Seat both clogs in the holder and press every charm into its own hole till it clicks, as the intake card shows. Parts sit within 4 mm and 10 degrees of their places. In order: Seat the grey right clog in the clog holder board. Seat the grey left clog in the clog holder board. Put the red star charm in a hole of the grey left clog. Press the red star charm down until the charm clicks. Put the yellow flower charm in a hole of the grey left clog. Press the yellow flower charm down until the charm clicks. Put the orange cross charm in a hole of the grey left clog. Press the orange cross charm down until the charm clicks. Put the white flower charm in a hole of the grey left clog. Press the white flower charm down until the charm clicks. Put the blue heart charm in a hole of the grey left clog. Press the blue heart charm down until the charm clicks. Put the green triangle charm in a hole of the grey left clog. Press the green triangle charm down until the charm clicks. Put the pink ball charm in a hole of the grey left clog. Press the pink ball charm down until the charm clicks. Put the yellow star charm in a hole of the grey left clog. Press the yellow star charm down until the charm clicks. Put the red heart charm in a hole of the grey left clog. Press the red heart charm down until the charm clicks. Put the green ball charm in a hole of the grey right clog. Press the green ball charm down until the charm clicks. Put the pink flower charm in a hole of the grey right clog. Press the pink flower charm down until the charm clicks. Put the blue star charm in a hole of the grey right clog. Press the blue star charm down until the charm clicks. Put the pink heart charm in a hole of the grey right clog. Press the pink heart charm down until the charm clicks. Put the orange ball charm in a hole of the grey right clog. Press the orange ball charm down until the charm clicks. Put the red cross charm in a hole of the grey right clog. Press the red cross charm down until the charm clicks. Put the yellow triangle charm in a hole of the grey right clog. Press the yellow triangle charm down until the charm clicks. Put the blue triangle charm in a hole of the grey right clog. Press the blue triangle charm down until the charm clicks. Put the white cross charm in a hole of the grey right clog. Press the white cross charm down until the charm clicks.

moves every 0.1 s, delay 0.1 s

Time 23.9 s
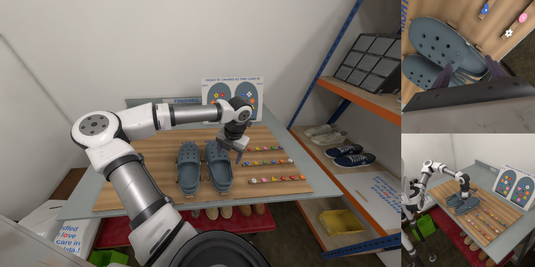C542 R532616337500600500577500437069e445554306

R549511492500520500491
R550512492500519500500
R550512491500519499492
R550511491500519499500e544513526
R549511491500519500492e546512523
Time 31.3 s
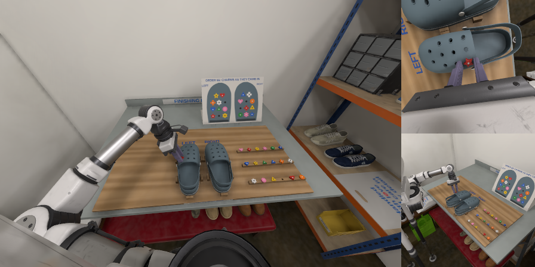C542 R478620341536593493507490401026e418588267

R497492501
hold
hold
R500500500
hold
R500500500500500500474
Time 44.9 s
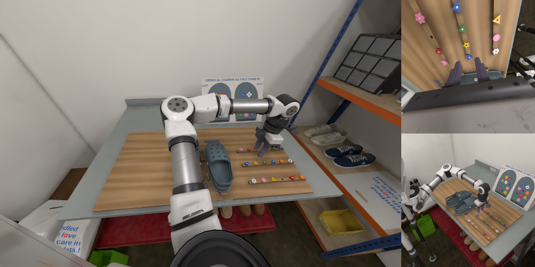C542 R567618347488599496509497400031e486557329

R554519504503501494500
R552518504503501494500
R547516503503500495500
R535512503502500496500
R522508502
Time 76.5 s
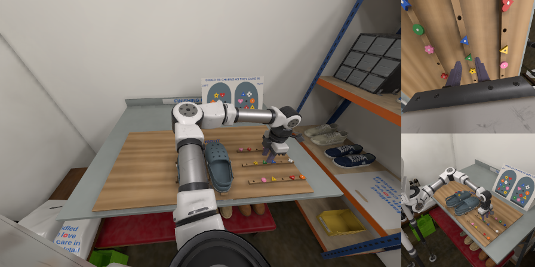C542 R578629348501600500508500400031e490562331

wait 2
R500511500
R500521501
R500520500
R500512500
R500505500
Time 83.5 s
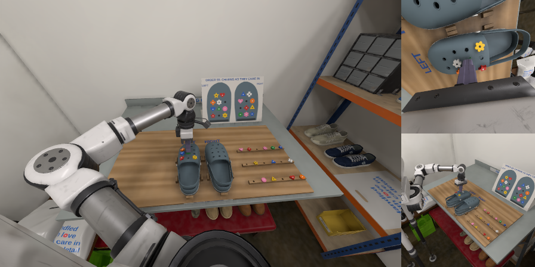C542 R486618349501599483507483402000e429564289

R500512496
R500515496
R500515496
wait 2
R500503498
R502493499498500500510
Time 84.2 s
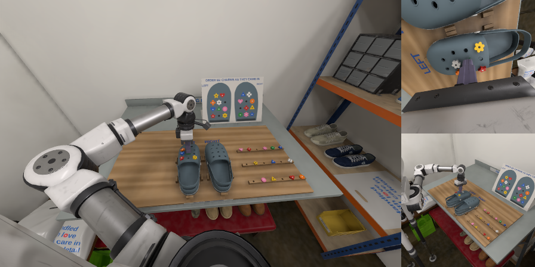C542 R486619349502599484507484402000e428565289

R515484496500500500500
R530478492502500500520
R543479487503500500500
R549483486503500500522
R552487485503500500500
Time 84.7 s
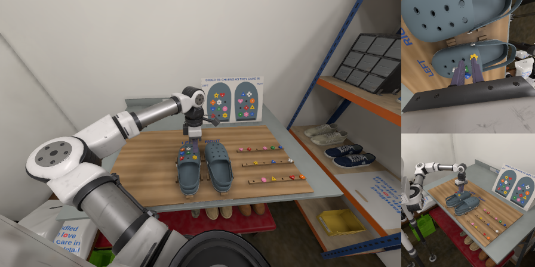C542 R497612346501599485507485401020e432560292

R553492484503500500500
R554498484503500500500
R553504485503500500500
R552510485503500500500
R551515485503500499500
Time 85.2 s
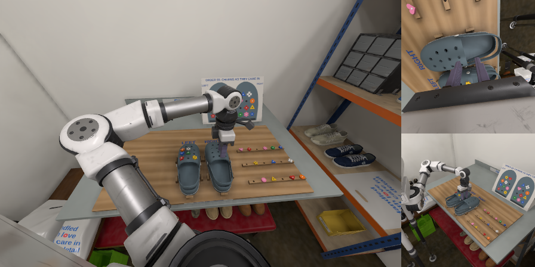C542 R524609337500600490507490401031e443554304

R550519485503499499500
R549523485503499499500
R548525486503500500500
R547526486503500500500
R545524487503500500500
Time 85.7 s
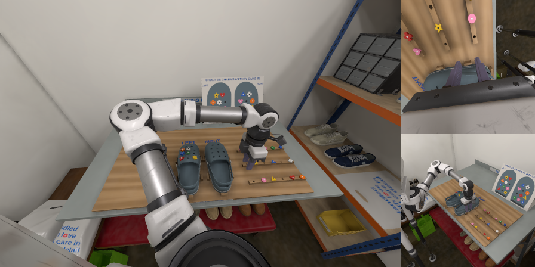C542 R550619330500600496508496400031e461553318

R540522488503500499500
R530516491
R519511494501500499500
R509505497501500500500
hold
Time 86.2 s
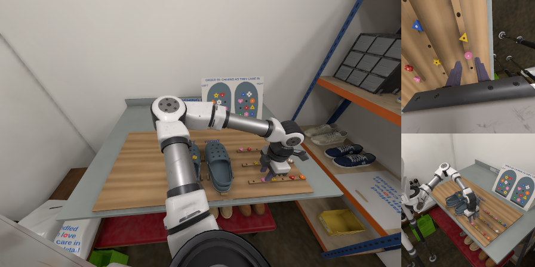C542 R568629324501600499508499400031e479555326

hold
hold
hold
R500511500
R500521500
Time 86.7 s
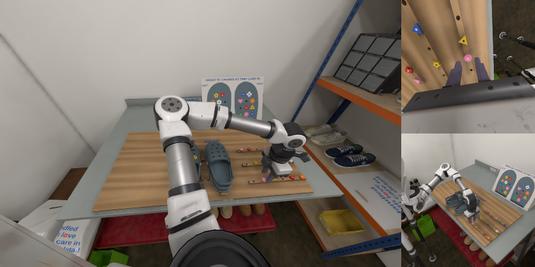C542 R569629324501600500508500400031e480555327

R500520500
R500512500
R500505500
hold
hold
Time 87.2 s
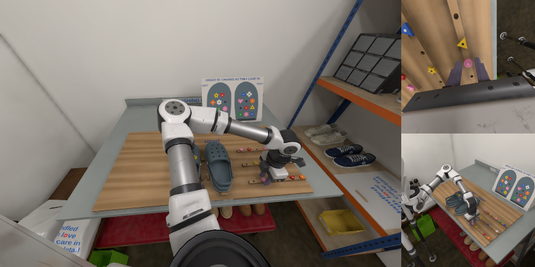C542 R569637324501600500508500400031e481559328

R500500500500500500469
hold
hold
hold
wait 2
R500497500
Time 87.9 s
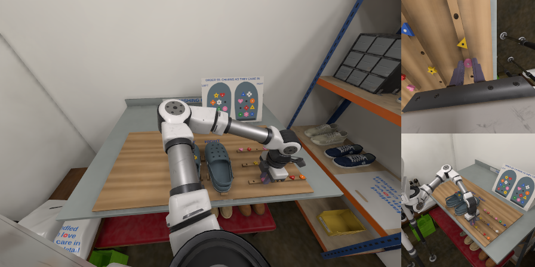C542 R569637324501600500508500400019e481559328

R500491500
R493483503500500501500
R480476507498500503500
R467470511497500504500
R459468514496500505500e468490484
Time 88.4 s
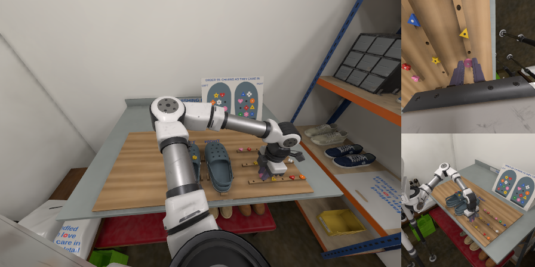C542 R564629326498600498508499400019e478555326

R455469516496499506500e466503486
R452472517496499506500e467505485
R450476518497500506500e469500482
R448480518497500506500
R447485518496500506500
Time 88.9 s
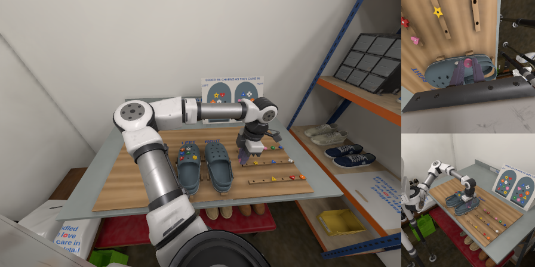C542 R539614334489599493509494401019e460554317

R446489519496499506500
R446494520496499506500e479492480
R445499520497500506500e481492480
R447503519497500506500
R450506517497500506500
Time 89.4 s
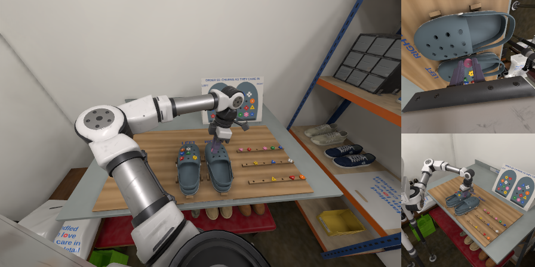C542 R511610345480597486510488401019e447551307

R459507515498500505500
R471506510498500504500
R484504506
R493502503
hold
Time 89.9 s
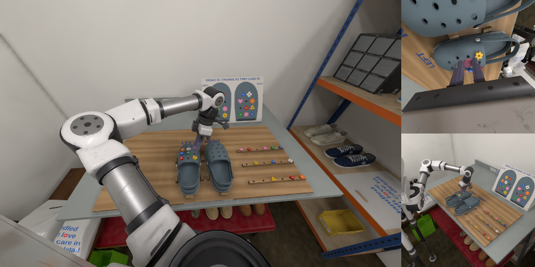C542 R495613350474595482511485402019e443553302

hold
hold
hold
R498509498500500499500
R496517496499500499500
R496518496
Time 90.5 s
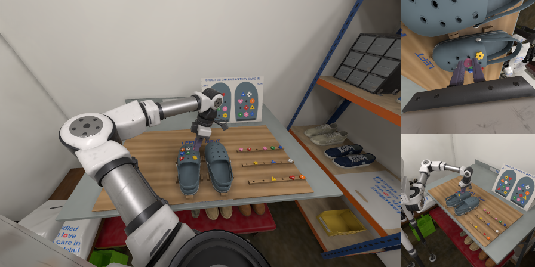C542 R494616350474595482511485402019e442553302

R497513497
R498507499
R500503500500500500510
R500502501500500500506
hold
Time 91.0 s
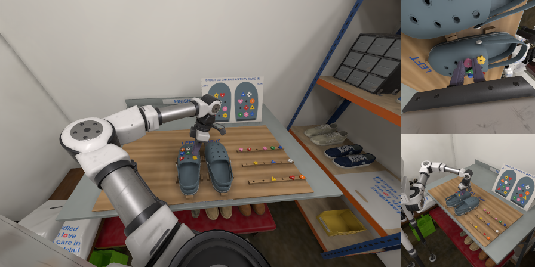C542 R493620349474595481511484402019e440556302

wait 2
R500501499
hold
R501498499
R502495500
R502495501
hold
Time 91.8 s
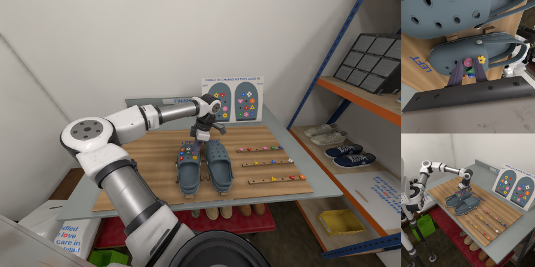C542 R494619349474595481511484402025e441556302

hold
hold
R500500500500500500475
hold
hold
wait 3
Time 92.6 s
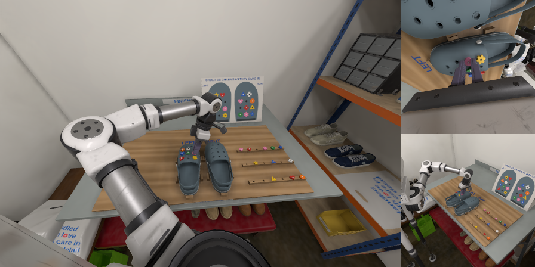C542 R494618349474595481511484402007e441555302

hold
hold
R499502499
R498505498501500500500
R497509498501500501500
R496512497
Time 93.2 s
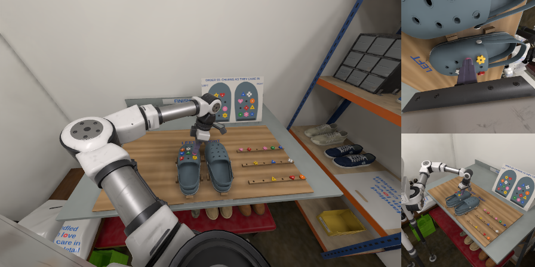C542 R494619349474595482511484402000e440556302

R496514497
hold
hold
R500502500
R505493501499500499510
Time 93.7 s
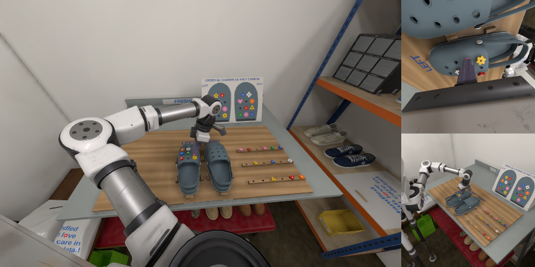C542 R493620349473595483511486402000e440556302

R519487501501500498508
R534486500502500496516
R545490499503500495500
R551493499503500495515
R553495498504500495500
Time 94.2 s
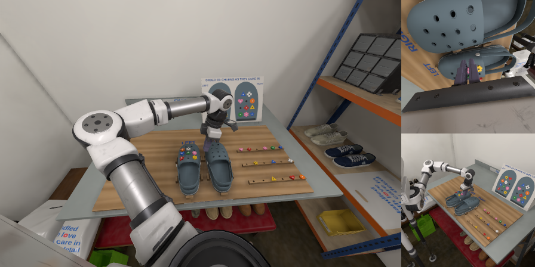C542 R508615349479597486510488401008e445554306

R554498498504500494515
R554502498504500494500
R553507498503501494500
R552511498503501494500
R552514498504500494500
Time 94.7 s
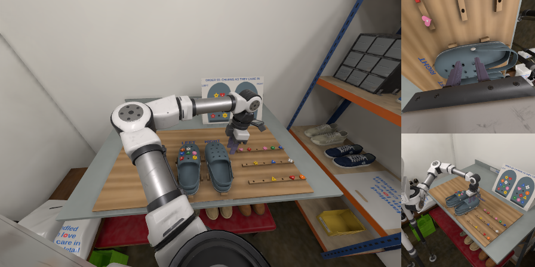C542 R536616348488599492509493401030e459555317

R551517498504500494500
R549520499504501494500
R544522499504501495500
R538521499504500495500
R527517499502500496500
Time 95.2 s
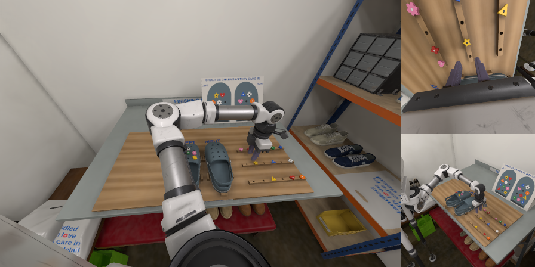C542 R561625347497600498508499400030e474560326

R517511499501500497500
R508506500
hold
hold
hold
hold
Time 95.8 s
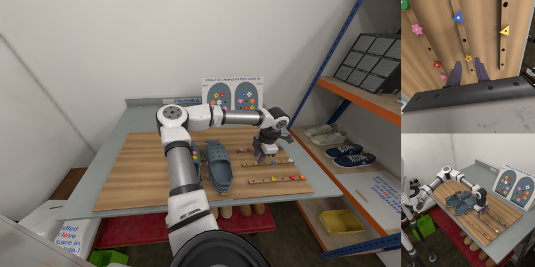C542 R567629347500600500508500400030e479563329

R500511500
R500520500
R500520500
R500512500
R500505500
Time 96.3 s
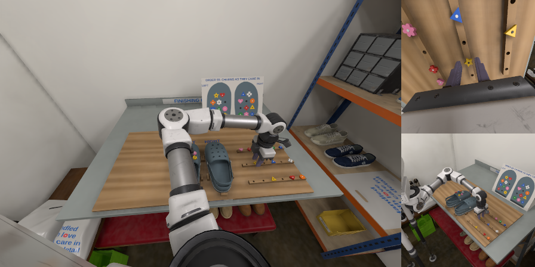C542 R567636347500600500508500400030e479566329

R500502500
hold
R500500500500500500469
hold
hold
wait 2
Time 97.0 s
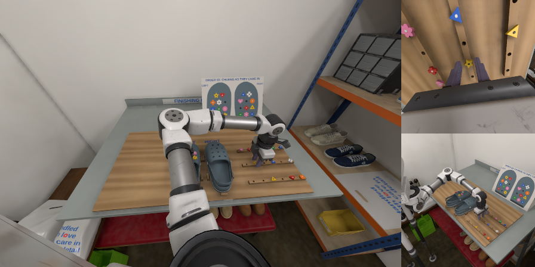C542 R567637347501600500508500400030e479567330

hold
hold
hold
R500497500
R500492500
R494483501
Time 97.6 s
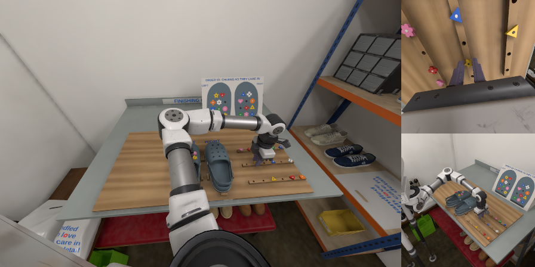C542 R567636347501600500508500400020e479566329

R482473504498500499500
R470466506497500499500
R462464508496500499500
R456466509495501499500
R453470510495501499500
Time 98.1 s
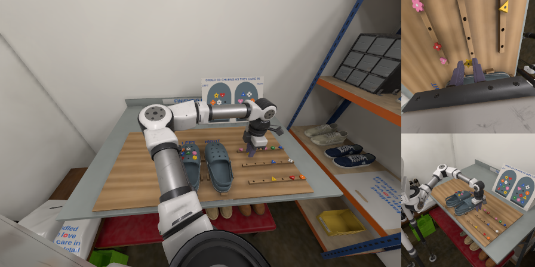C542 R554621349502600496508496400020e469561325

R450476511495500499500
R447482511496500499500
R445488512496500499500
R445493511496500499500
R445499512495500500500
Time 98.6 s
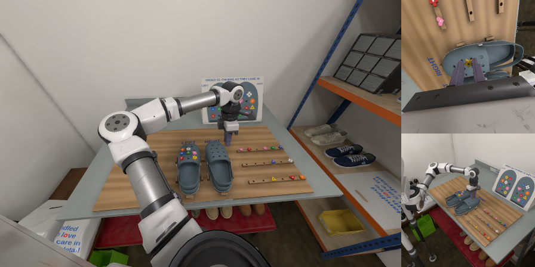C542 R527610355505599488507488401020e451559313

R444504512495500500500
R444507512496500499500
R444509511496501499500
R446509511496501499500e486503485
R449508511496500500500e490494486
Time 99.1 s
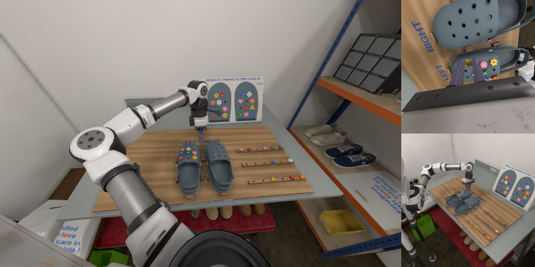C542 R498613361507598480505480402020e439564304

R458507509497500500500e493496490
R470505506498500500500
R483503503
R493501502
hold
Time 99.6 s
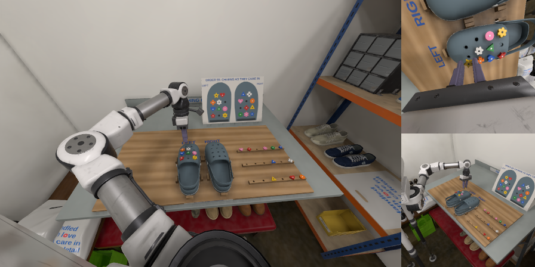C542 R482615365508597476505476403020e436563299

hold
hold
hold
R502509497
R503518495499500500500
R502519495
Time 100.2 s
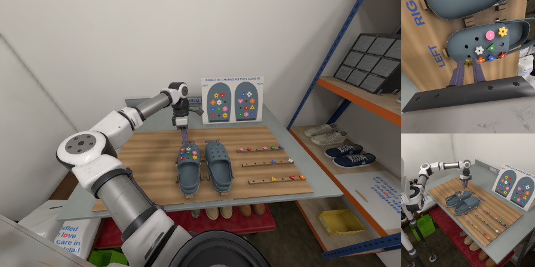C542 R482617365507597476505476403020e436564299

R501513497
R500507499
R500503500500500500510
R500501501500500500506
hold
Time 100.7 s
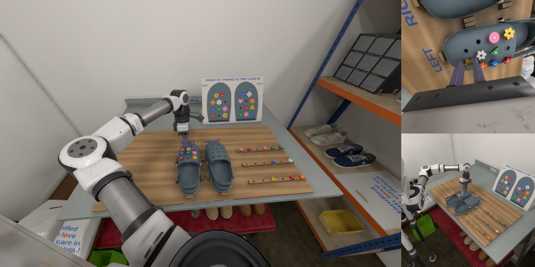C542 R482623363507597475505475403020e435567299

hold
hold
R500496500
R500493501
R500494501
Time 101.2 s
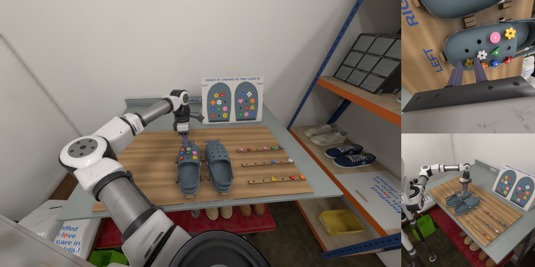C542 R482623363508597475506475403026e435567299

hold
hold
R500500500500500500474
hold
hold
hold
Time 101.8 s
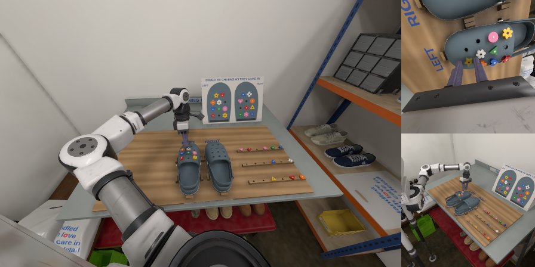C542 R482621364507597475505475403024e435566299

hold
hold
hold
R500504498
R500507496501500500500
R500511496
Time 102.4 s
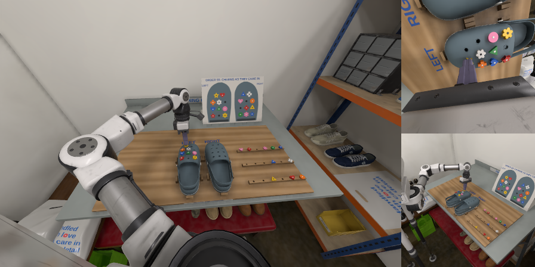C542 R482621364507597475505475403000e435566299

R501514496
R501514496
hold
hold
R500503499
R502492500498500500510
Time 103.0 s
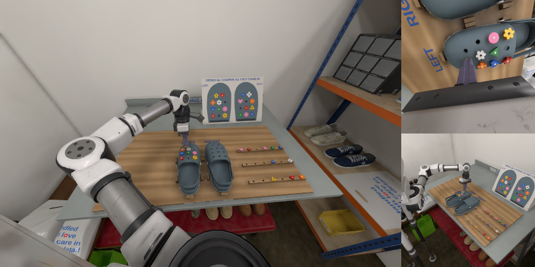C542 R482622363507597478506477403000e434567299

R514483497500500500509
R530476492502500501519
R543477487503500501500
R549479486503500501525
R551483485503500500500
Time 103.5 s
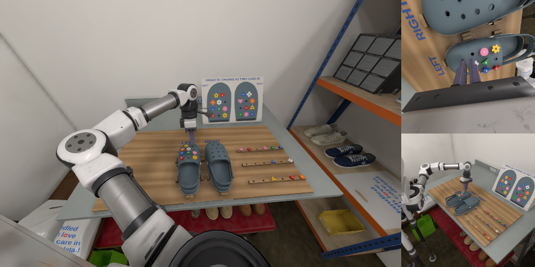C542 R493614360506597479506478403008e437562300

R553486484503500500515
R554491483503500500500
R554495484503500501500
R554499484503500501500
R554503484503500500500e527490519
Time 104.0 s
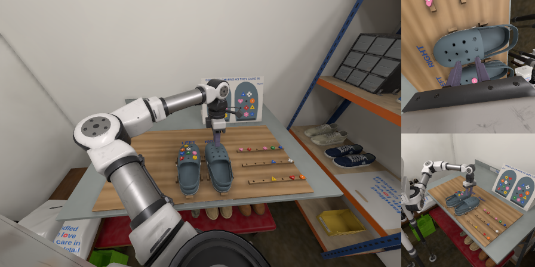C542 R521608352505599484506484401031e446556307

R554508483503499500500
R553512483503499500500
R552514484503500501500
R552516485503500501500
R552516485503500500500
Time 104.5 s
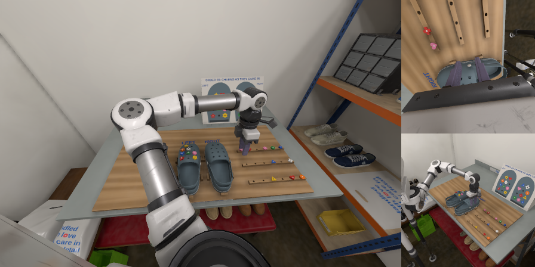C542 R548612343503599489507489401031e462552318

R552517484503500500500
R552516484503500500500
R552516484503500500500
R552516484503500501500
R551516484503500501500
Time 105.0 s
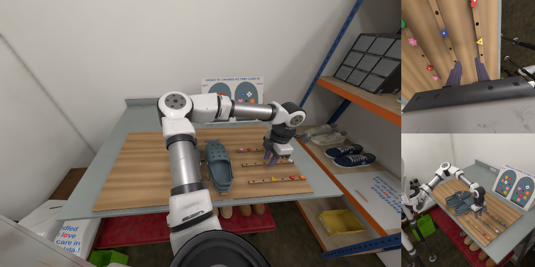C542 R576621335502600494507494400031e485553327

R549515485503500500500
R545514487503500500500
R534511490503500500500
R522507493
R510503497
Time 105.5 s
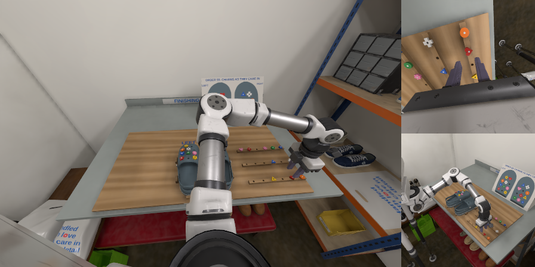C542 R599628327500600499507499400031e510555330

hold
hold
hold
hold
R500511500
R500520500
